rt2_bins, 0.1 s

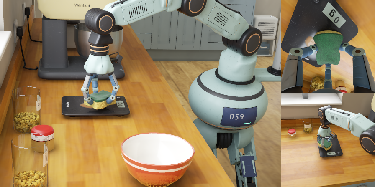R 293 -592 57, 0 1 -100, 99 17 0, 50, tips 0 -33 146, 30 17 147, -28 16 146. Camera 1709 -707 590, -93 16 -34, 16 99 5

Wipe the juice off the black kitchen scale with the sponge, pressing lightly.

0 128 128 127 128 128 128 190 128 128 128 128 128 128 128 128 128
